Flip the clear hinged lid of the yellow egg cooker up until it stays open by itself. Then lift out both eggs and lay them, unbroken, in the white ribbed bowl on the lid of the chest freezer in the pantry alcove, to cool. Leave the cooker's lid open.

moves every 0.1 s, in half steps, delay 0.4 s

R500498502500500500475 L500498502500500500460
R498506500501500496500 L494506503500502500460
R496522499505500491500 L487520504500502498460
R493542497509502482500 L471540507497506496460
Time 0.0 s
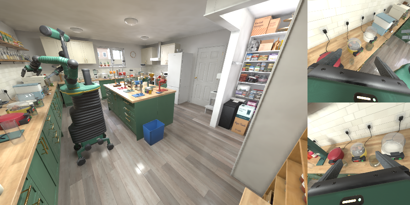C521 R102554637455553428421514560110e181473644 L160534536423561521526500596110e289503534

R489562496514502473500 L457560509497508496460
R488578492517502471500 L445572511497510496460
R488584492521504470500 L441578510497510494460
R488588490526506471500 L441582510497510494470e421494454
R490588489530504473500 L443582512497510494500e417500453
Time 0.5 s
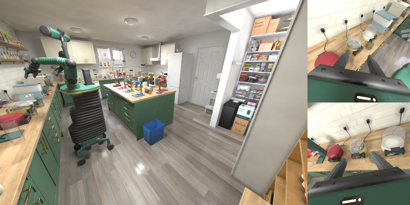C521 R101562636461562432423520561085e178473647 L155543537425562524530500595044e283502530

R489592484533504478500 L443582512495512495500e412504458
R486594476534504484500 L443582510495512495500e407508463
R482592465533504490500 L443582510495510495500e407514467
R476588451532502499500 L443580512495510495500e406520469
R475578435528502508500 L443580512497510494500e406528471
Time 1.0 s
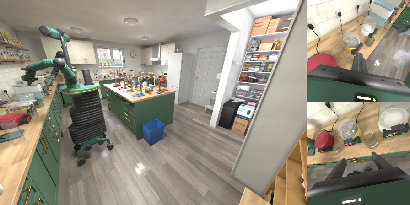C521 R098584633477582447430524568085e168473650 L140562540431566529539500592000e266500520

R475564423519502515500 L445582509497510494500e405536477
R479552410509502519500 L445582509495510495500e408544481
R483542401502502522500 L445582511495510495500
R491528396496502523500e416548516 L445582511497510494500
R494516393488504522500 L445582511497510494500
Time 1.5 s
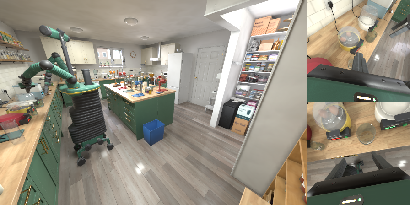C521 R092608620478593472433507574085e149477650 L125585542438570535549500587000e242506510

R501508388481504519500 L445578511495510495500
R508502391479504518500 L449574509495510495500
R513496411480502515500 L459560507495508497500
R514494437484502511500 L472542505498504498500
R510494466 L487522504498502498500
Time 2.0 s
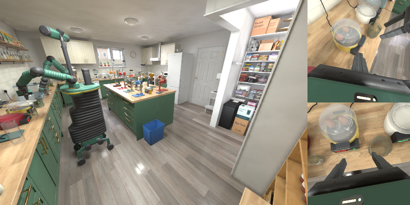C521 R088617593461587471435496576085e129488650 L110607545446574539558500581000e218520506

R508494487496500503500
hold
hold
hold
L502498500
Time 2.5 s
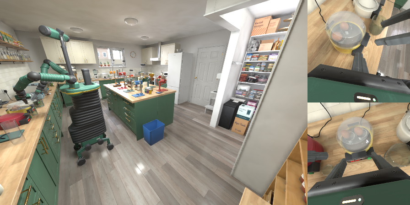C521 R090617575453579461437500577085e116500647 L101620546450577540563500578000e205532508

hold
R504496501 L504494499
hold
hold
R502496502
hold
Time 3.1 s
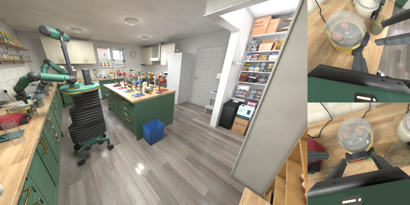C521 R090617575453579461437500577085e116500647 L101620546450577540562500578000e204532509

R502500500 L502500502
R500510498 L497512507e493524497
R495526495 L490528512e484534501
R488546492 L481546519e471538509
R484556489498498500500 L476558524500498502500e462542515
R484552489 L476558524e464542516
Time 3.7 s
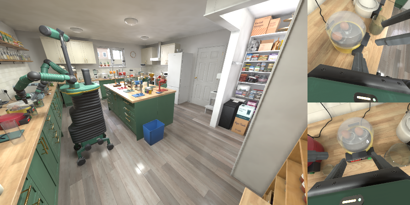C521 R090617575453579461437500577085e116500647 L101620546450577540562500578000e204532509

R486544490 L479550522e468536517
R488534490 L481538519
R490526488500500502500 L483532517
R490522488 L486524514
R492518489 L491518510
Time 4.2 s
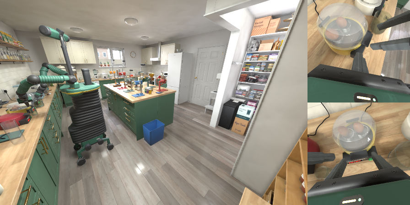C521 R087629572453579460436501577085e107513645 L096632551450577540562500578000e198541511

R495508495 L496512503
L502508502
L504504501
hold
R502498500500500500492
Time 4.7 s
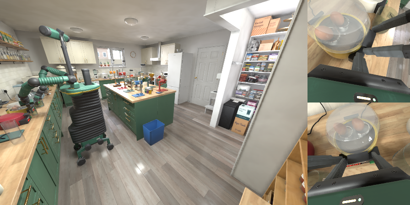C521 R083637569453579460436500577085e103521642 L091641555449577540562500579000e191548515

hold
R500498500500500500492
R500498500500500500492
R502498500500500500492
R500498500500500500492
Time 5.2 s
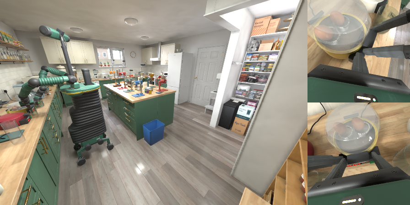C521 R083638569453579460436500577081e103522642 L090642555449576540562501579000e191549515

hold
hold
hold
R500496500
R500490500
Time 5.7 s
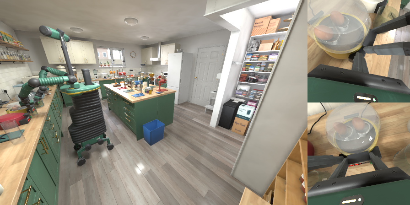C521 R083638569453579460436500577070e103522642 L090642555449576540562501579000e191549515

R500482500
R498470498
R495458497
R490438491501500504500
R484418487
R476408478
R469406473
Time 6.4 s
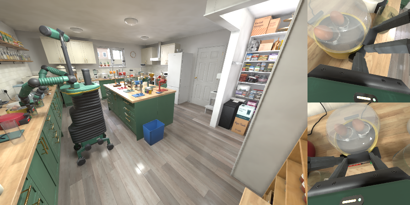C521 R083635569454579460436501577070e105519643 L090642555449576540562500579000e191549515

R460408466
R453414461
R446420454
R439426449
R433432442
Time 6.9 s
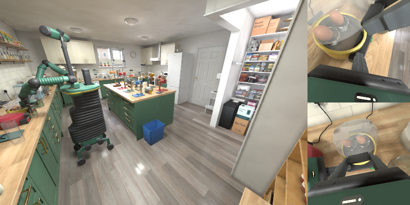C521 R078615565454579461436500577070e117500641 L090642555448576540562501579000e191549515

R429442439
R427454439
R425464438
R422474434
R422484434
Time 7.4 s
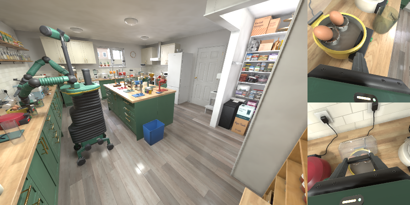C521 R064596554453579461436500577070e127492632 L090642555448576540562501579000e191549515

R431494441
R441500449
R448504456
R455508463
R462508468
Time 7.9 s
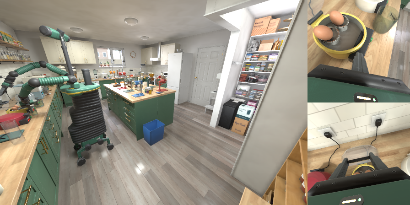C521 R045587537454580461436500577070e114507627 L090642555449576540562501579000e191549515

R469508475498500502515
R484504487
R497500494
hold
hold
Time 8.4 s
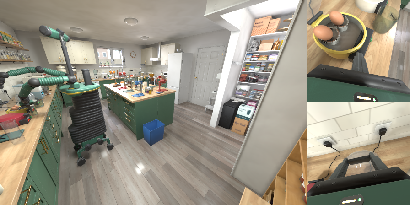C521 R031589526453580461436500577070e110524615 L090642555448576540562501579000e191549515

hold
hold
R510484509 L508488501502500498530
R521470517500500500474 L512470496
R534464533500496500500 L511438490
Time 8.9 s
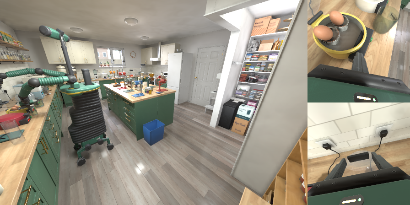C521 R029590524453579461436500577085e110528612 L090642555448576540562501579000e191549515

R542470546500492500500 L512420486498500500540
R541490550500480500500 L500422478498492498532e512452498
R534514547502468498500 L485436472499482496500
R526534546502464498500 L472452466499474494500
R522544547502462498500 L465462463497468494500
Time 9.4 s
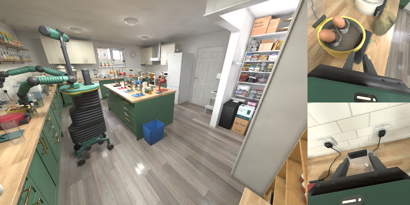C521 R033585529453579460435499576059e110520618 L091634553449576540561500579035e193544514

R525546551502462498500 L463466462497466494500
R527544552502462498500 L463466462497466492500e468458550
R531544552502462498500 L465466461497468494500e465462555
R531544552502464498500 L467468463497470494500e467470554
R529544552502464498500 L477474469497476496500e473482543
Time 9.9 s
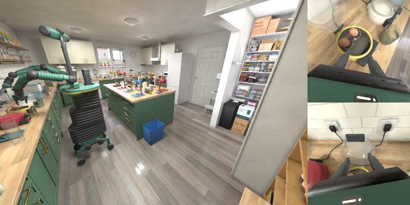C521 R041592541467580450416499554059e106516637 L086620545445579527544499590060e193530517

R529544550502462500500 L485482480498484498500e481492530
R528542548502464500500 L496490488
R528538544502468500500
R522528533502476498500
R516518522502484498500 L504498499
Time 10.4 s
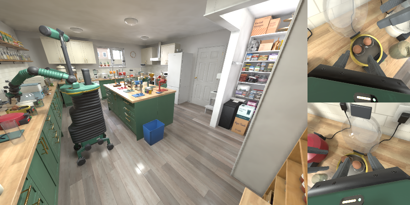C521 R047604555486581443403499523059e101528655 L077613536444582512520499598060e185520530

R510508511502492500500
hold
hold
R504496499500500500500
hold
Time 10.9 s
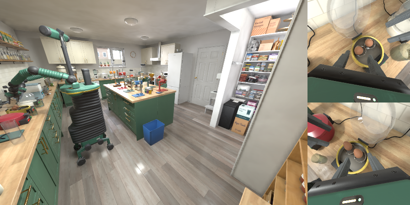C521 R052613564500582442400500501059e100539664 L076613535444582511518499598060e184520531

L504496501
L504494501
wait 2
L504498501
hold
L500506502
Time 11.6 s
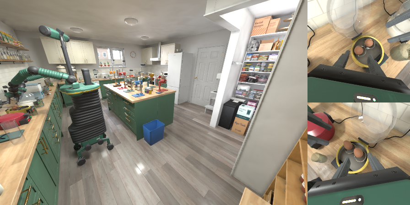C521 R052613564500582442400500500059e100540664 L076612535444582511518499598060e184519532

L490518504e480520514
L477538506e466538524
L465558510
L461564511498498502500
L467556510
L477544506
L482536503
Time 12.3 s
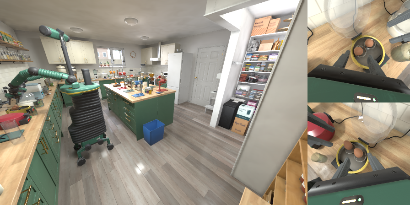C521 R052613564500582442400500500059e100540664 L073619536444582511518499598060e179527535

L487530504
L488526502
L492518501
L498508502
hold
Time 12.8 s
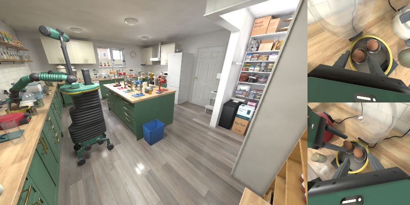C521 R052613564500582442400500500059e100540664 L065632538444582510517500598060e173539539

L506496499
R504496501 L506494499500500500497
L504496499
L504496499500500500497
hold
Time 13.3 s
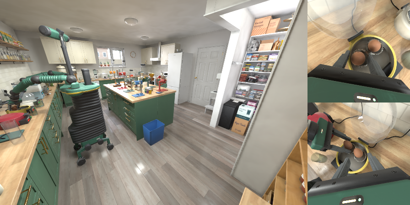C521 R052613564500582442400500500059e100540664 L063636539444582510517500599060e171545541

L504496501500500500497
L504496501
L504496501500500500497
hold
L504496499500500500497
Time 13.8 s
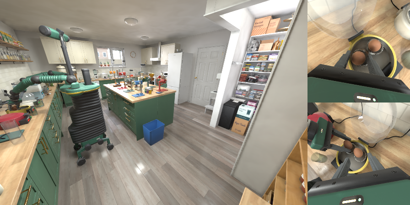C521 R052613564500582442400500500059e100540664 L063636538444582510517500599055e171545541

hold
L504496501500500502497
hold
hold
L504496499
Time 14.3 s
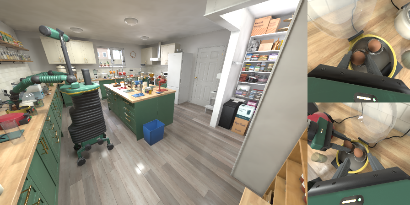C521 R052613564500582442400500500059e100540664 L063636538444582510517500598046e171545541

hold
hold
L508478499
L512458498
L518440497
R504498499 L528434497
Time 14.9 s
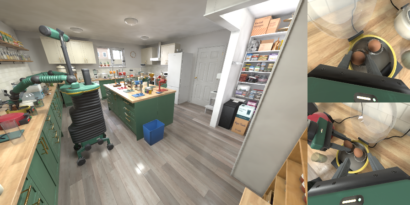C521 R052613564500582442400500500059e100540664 L063636538443582510517500598045e171545541

R505510491 L541434491
R507526479 L557442486
R508546464 L577452477
R508560454 L594460470500498498500
R509558456 L602466469
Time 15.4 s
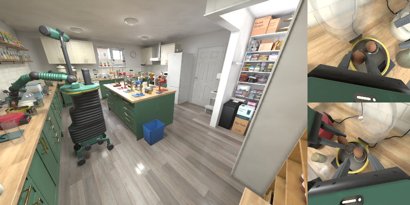C521 R052613564500582442400500500059e100540664 L067624538443582510517500599045e174534539

R508548466 L605468470
R504538477500500502500 L606468468502500500500
R503532481 L606468470
R503528483 L606470470
R504524487500500500497 L604470468500498498500
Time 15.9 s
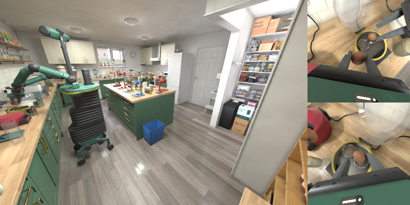C521 R053627554500582442400500500059e098548655 L088614531443582508516501599045e189513532

R503514493 L604470468
R502500498500500502497 L604468468
L604468468502500500500
R504494499500500500497 L604470468
R504496499 L600472469502500500500e600492491
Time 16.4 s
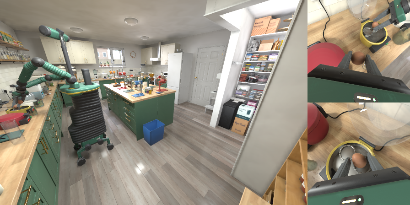C521 R053636550501582443400500500056e097554649 L115606522443582507514501599045e210499525

R504496499500500500497 L593472472e595496496
L571478478
R502496502500500500497 L548484484
L523492494
R502500502500500500497 L508496499
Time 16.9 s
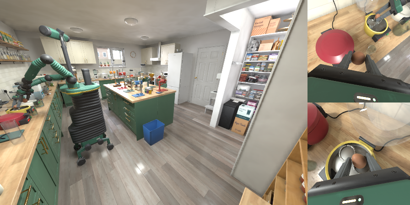C521 R053636549500582443400500500047e097555649 L141599514443582507513501599045e236492523

L502496502500500500500
R502498502500500500497 L502496500
hold
hold
hold
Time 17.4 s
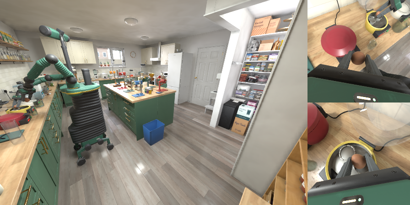C521 R053636549500582443400500500043e097555649 L150597512443582508514500599045e248492524

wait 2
R503480504
R504460510
R504440513
R511432516
R527430516
R545434517
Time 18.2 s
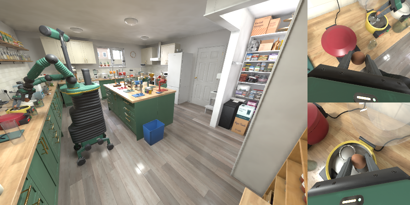C521 R054635550500582443400500500042e097554649 L150597512443582507514500599045e248492524

R570440519e515430540
R588444520500498500500
R599450520500496500500
R602452517
R604452517
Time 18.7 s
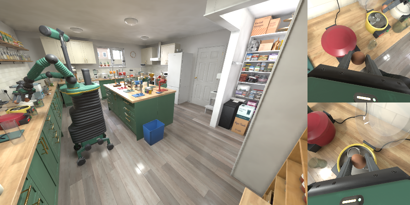C521 R058619553500582443400500500042e098542657 L150597512443582508514500599045e248492524

R604452517500496498500
R600456516
R589458513
R571466510
R548476508
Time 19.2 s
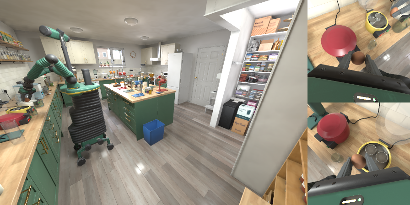C521 R083606558500582443400499499042e106521667 L150597512443582508514500599045e248492524

R525488504
R509496503500498500500
hold
R502496500
hold
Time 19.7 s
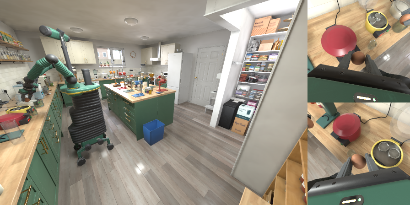C521 R103598562501582443400499497042e115507670 L150597512443582508514500599045e248492524

hold
R502496502
R502494502
hold
hold
hold
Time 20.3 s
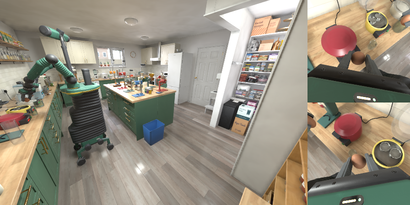C521 R104597562502582443400500497042e115507670 L150597512443582507514500599045e248492524

B499501502
B497502509
B494504519
B491506529
B488509539
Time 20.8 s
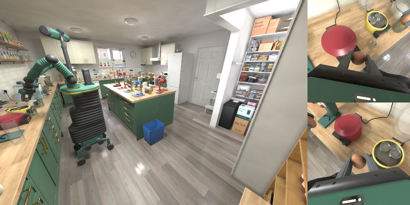C521 R104597562502582443400500497042e115507670 L150597512443582507514500599045e248492524

B485511548
B482512556
B480513563
B478514568
B477515573
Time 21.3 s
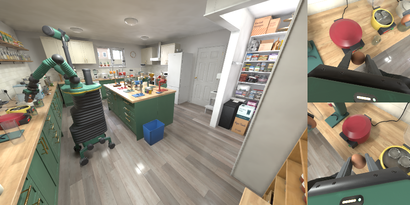C521 R116597551508582443401500486042e116507662 L167597506443582501503501600045e261492527

B476515577
B475516579
B474516579
B475516579
B476516577
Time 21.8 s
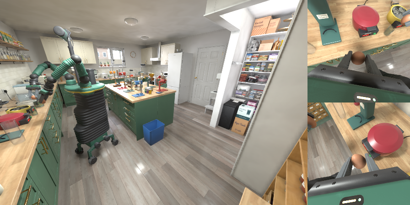C521 R151597530522582447408500462042e122507638 L212597499444582487478500597045e295492543

B477516574
B478515569
B479513563
B482512556
B485510549
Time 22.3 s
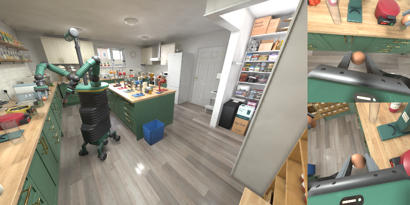C521 R197597518536582456423500436042e137507613 L264597506450582471450500587045e331492573

R494498501500500498500 B488508540
B490506530
B493505521
B497503511
hold
